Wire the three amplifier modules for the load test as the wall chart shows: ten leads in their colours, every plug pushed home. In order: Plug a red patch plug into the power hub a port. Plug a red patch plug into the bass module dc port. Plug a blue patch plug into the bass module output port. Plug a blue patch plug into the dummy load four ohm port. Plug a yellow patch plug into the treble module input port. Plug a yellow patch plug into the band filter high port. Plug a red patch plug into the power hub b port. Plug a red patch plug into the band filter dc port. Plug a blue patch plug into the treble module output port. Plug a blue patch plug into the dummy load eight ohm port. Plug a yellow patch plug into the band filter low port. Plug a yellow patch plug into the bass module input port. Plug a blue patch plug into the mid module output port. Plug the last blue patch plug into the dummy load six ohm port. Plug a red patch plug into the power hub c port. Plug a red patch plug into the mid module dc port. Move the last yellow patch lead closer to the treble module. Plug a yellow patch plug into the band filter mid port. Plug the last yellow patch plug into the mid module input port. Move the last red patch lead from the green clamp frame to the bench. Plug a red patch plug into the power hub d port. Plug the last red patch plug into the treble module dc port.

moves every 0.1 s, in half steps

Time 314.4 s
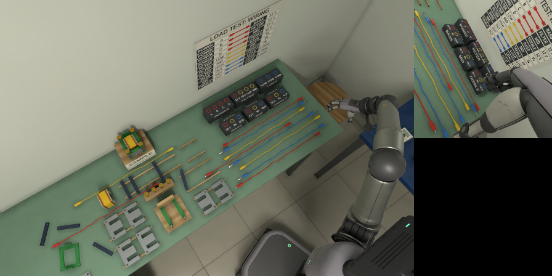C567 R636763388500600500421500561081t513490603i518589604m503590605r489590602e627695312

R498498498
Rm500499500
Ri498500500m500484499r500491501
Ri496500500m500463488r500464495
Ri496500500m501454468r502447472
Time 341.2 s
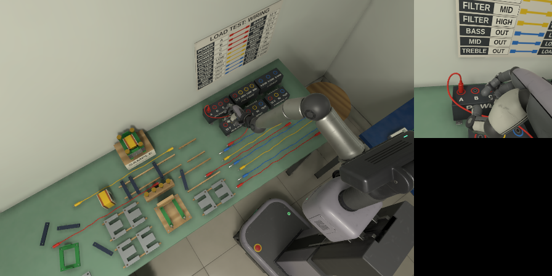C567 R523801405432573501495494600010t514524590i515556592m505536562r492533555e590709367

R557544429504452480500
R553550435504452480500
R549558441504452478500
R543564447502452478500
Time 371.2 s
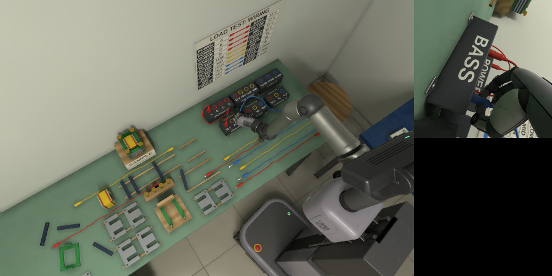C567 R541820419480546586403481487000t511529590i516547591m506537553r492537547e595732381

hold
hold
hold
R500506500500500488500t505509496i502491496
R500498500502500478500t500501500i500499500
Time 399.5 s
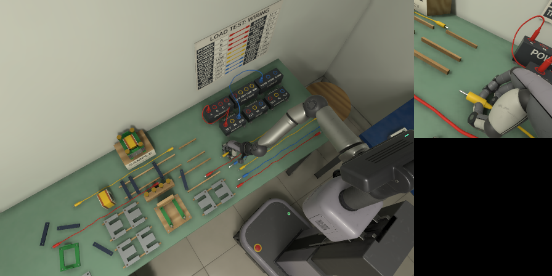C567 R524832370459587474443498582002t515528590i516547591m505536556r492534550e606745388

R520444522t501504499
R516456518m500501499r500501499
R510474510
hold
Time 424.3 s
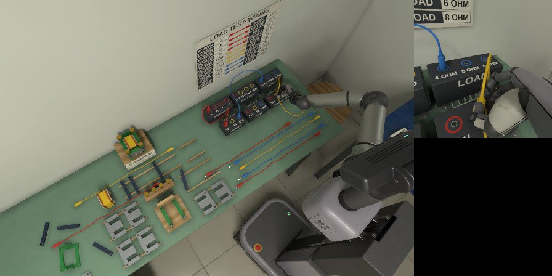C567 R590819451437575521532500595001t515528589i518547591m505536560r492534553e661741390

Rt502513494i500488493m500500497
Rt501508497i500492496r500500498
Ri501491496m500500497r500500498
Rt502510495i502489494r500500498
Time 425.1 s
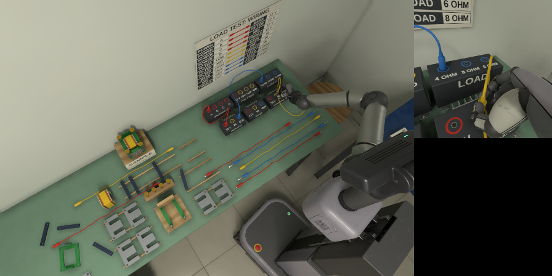C567 R590819451437574522532500595001t514529590i515547591m505537553r492535548e661741390

Rt502513493i503487491m500501499r500501499
R498504496t502515492i503486490
R496510494t503517491i504484489
R498512492r499501499
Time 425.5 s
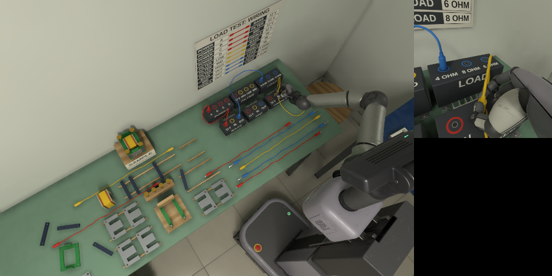C567 R590819451437574522532499595001t514529589i516547591m505538553r492536547e661741390

R502516492t503516491
R504518496498500500500
R504520500
R502520500
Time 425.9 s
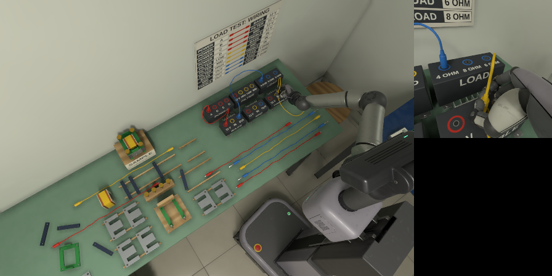C567 R590820451437574522532499595000t516531588i516546590m505537553r491536546e660741390

R500520500
R500520496
R502520494t500514494i503485491
hold
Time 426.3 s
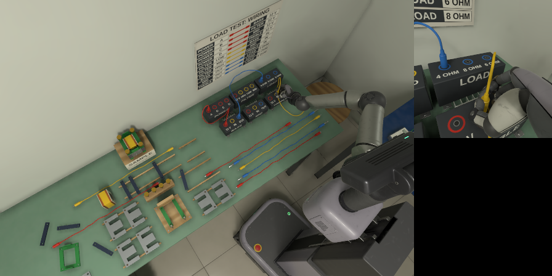C567 R589820451436574522532499595000t517531587i516546589m505537553r491536546e659742391

hold
hold
Rt500508497i501492496
Rt500500499i500499500
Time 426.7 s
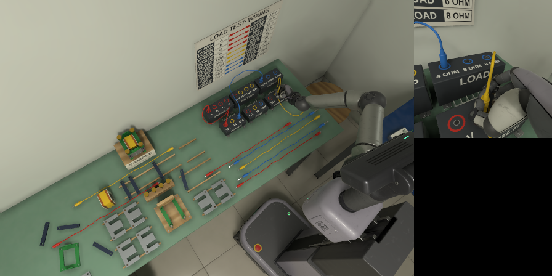C567 R589821451436574522532499595000t517531587i516546589m505537553r491536546e659742391

Rt500499500i500501500
Rt499497500i499502500
Rt499497500i499502499
Rt500497501i500502500
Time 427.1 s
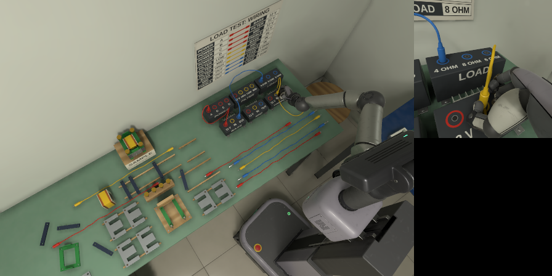C567 R590823451437575521532500595004t517527588i515550590m505537553r491536546e659742391

Rt500498501i500502500
Rt499500500
R504492496t500501499
R512482494i500500499
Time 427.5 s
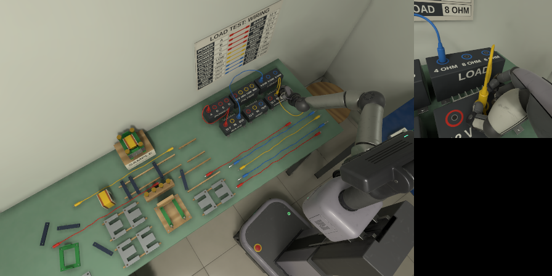C567 R590823450437574521532500595005t516527588i516551590m505537553r491536546e659742391

R520470492
R526462490i500499499
R528462490t499499501i499502501m500499503r500499503
R526466492t498498502i499503502m500500505r500499504
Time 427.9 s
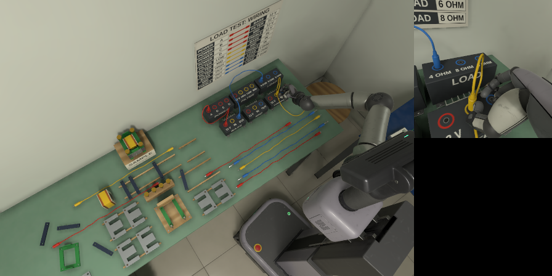C567 R594817449437574522532500595005t516527588i515552590m505537554r491536548e665741388

R518474494m500500506r500499504
R510484494t499498502i500502501m500500505r501499505
Rm500500504
Rm500500503r500499504
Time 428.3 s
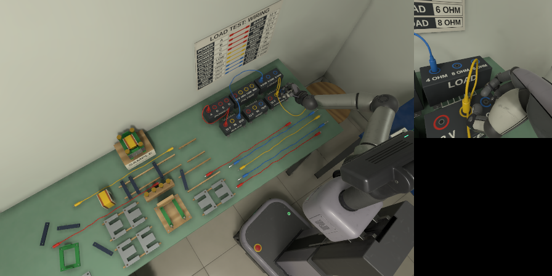C567 R596815449437574521532500595008t515525590i515554591m505537561r492534554e669741386

hold
hold
R490506502
R482514506e478504514
R474520508
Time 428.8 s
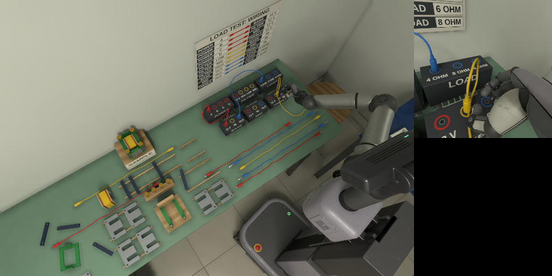C567 R596815449437574521532500595009t515525590i515555591m505537562r491534555e668741387

R474520508
R476514506
R480510506
R484504502
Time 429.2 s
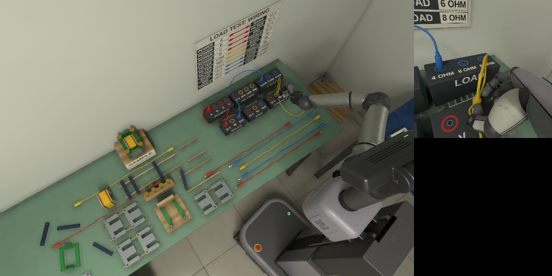C567 R592819450437574521532500595009t515525590i515555591m505537562r491534555e663741389

hold
R496500500
Rt500504500i500496500
Rt500505500
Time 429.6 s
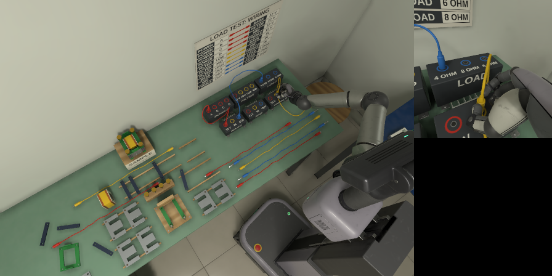C567 R591819451437574521532500595008t515525590i515554591m505537562r491534555e662741390

Ri500495500
Rt500498500i501495500
Ri501495500
Rt500504497i501495497r500500499
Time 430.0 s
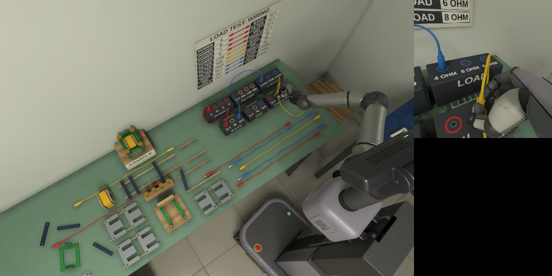C567 R591819451437574521532500595004t515526590i516548592m505537562r491534555e662741390

Rt501513493i502491493m500500497r500500497
Rt502518490i503487490
Rt502516492r500500498
Rt502513494i502488493m500500497r500500498
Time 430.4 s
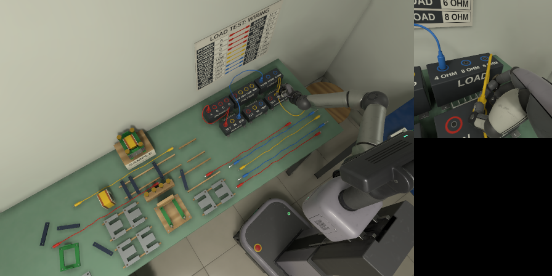C567 R590819451437574521532500595002t514528589i516548591m506537559r491534553e662741390

Rt501508497i501493497r500500498
Rm500500497r500500498
Rr500501498
Rm500500498r500501498
hold
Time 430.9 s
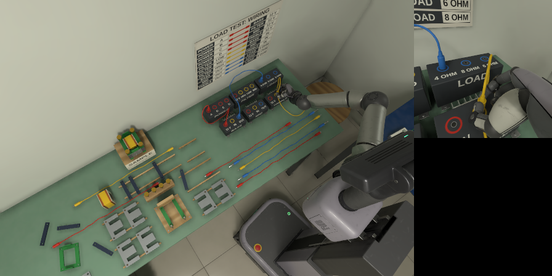C567 R590819451437574521532500595002t514529590i515548591m506537555r491535549e662741390

Rm500500498r500501498
R498504496
R496508494
R498512492i502492496m500501499r500501499
R502514492t502510496i502490494
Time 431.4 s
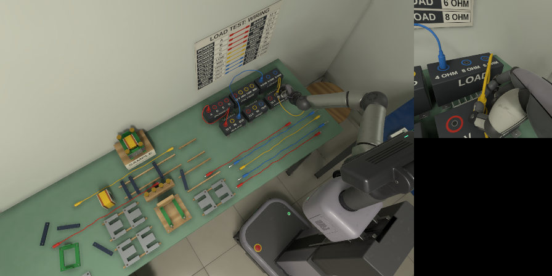C567 R590819451437574522532500595001t515529589i516548591m506537553r491536547e661742390

R504516496t502511495i502489493
R504518500t502513494i502487492
R500520502t501514493i503485490
R496520500t501515493i503484490
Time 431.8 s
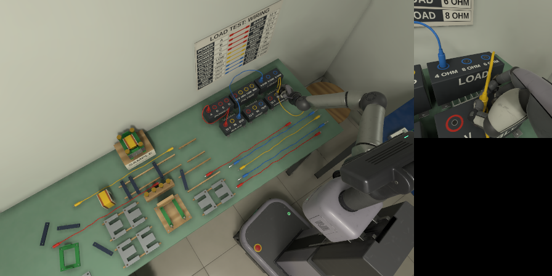C567 R590821451436574522532499595000t517531588i516548591m506538553r491537547e661742390

R498518498
R500516494
hold
hold
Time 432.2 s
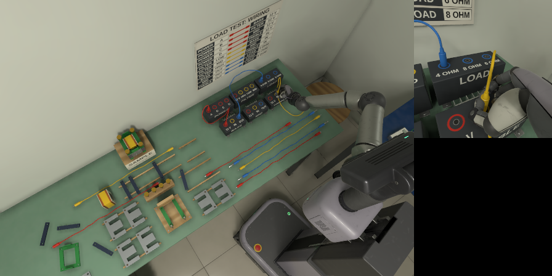C567 R589821451436574522532499595000t517532587i516547590m506538553r491537547e660742391

hold
R504504494t500506498i502492496
R504496494t500499500i500499500
R502494496t500498500i499501500
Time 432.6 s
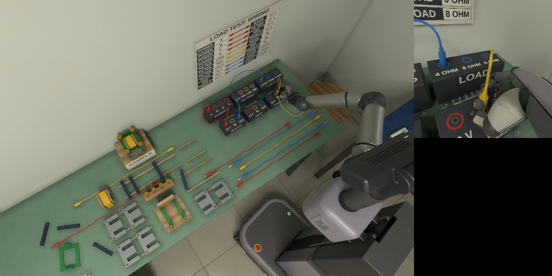C567 R590821450437574522532500595000t517530588i517548591m506538553r491537547e660742390

R500494498t500498501i498502500
R500494498t499498500i499502499
R504490496
R516480494
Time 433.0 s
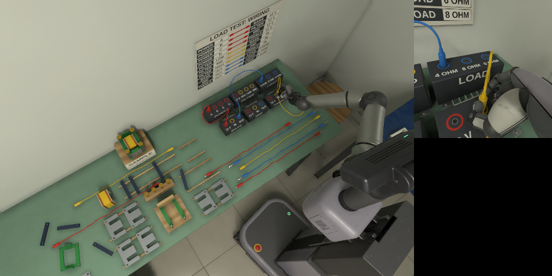C567 R590820450437575521532500595004t517528588i516551591m506538553r491537547e661742390

R528468490
R530446488
R524426488t500500501i500502500m500499503r500499503
R516398492t499499502i499503501m500499506r500499504
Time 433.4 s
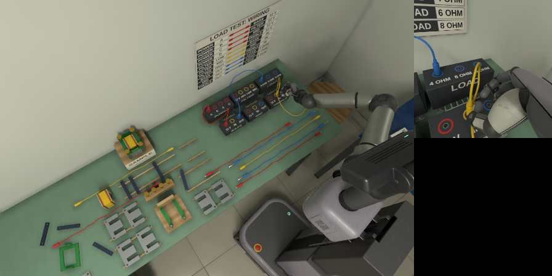C567 R595812449437574522532500595005t516528589i516552590m506537554r491536548e669740387

R510380492t499496502i499505501m500498506r500499504
R514378490504494492500t498496501m500500505r500499504
R520392486506486482500m500500504r500499504
R530426482510480470500r500499504
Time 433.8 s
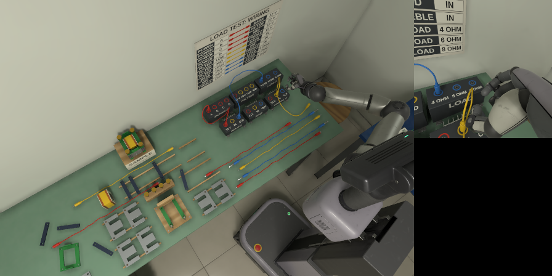C567 R598794448440577521529497596010t515524590i515556591m506536561r491534554e679742380

R536456480510476464500
R540484479511474460500
R540498479513474458500e528524472
R540508479513474456500
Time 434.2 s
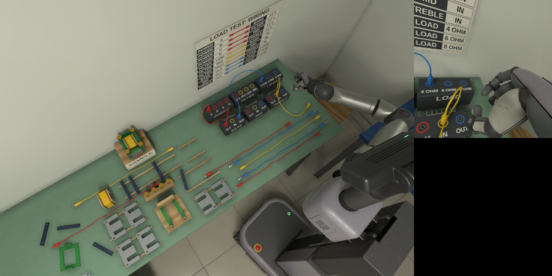C567 R604791445454587519514486598010t514523590i515556591m506536562r491534555e685748375

R538512480513474456500
R538518482511474456500
R536520482511474456500
R534524482513472458500
